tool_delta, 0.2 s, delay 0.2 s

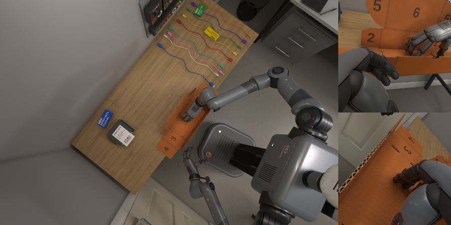R 144 1232 96, -9 99 4, -62 -2 -79, 96, tips 16 -12 122, 29 106 124, 6 107 123, -18 109 120. L 165 1191 -149, 46 64 62, 80 0 -60, 96, tips 17 27 115, 27 -85 125, 6 -85 125, -16 -82 121. Base. Camera 2068, 0 100 8, 100 0 0

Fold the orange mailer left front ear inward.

R503498508502501499499t502498500i500503499m500502500r500500500 L482453496500514499483t500489505i500506500m500506500r500504500 B500500500
